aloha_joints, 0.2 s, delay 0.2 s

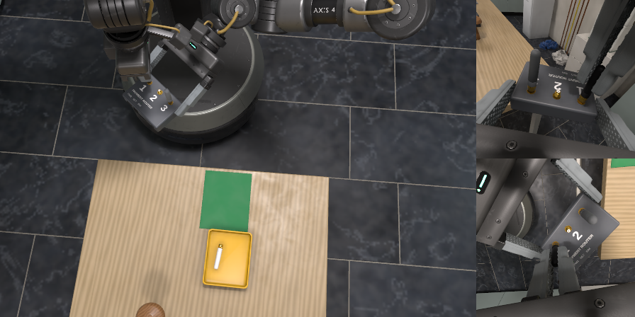R joints 112 -7 -107 94 -68 21 93, 459 42 182, 0 0 -100, 99 16 0, 8. L joints 71 39 -122 136 42 -52 -130, 475 68 136, 71 -60 -37, -65 -76 1, 100. Torso joints 715. Camera 838 244 910, -30 -2 -95, -8 100 0
[1.242, 0.684, -2.136, 2.367, 0.736, -0.914, -2.263, 0.91, 1.957, -0.118, -1.874, 1.648, -1.193, 0.358, 1.617, 0.07, 0.715]

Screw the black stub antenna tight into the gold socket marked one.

[1.235, 0.683, -2.132, 2.367, 0.743, -0.919, -2.278, 0.81, 1.959, -0.118, -1.873, 1.646, -1.194, 0.360, 1.617, 0.20, 0.715]
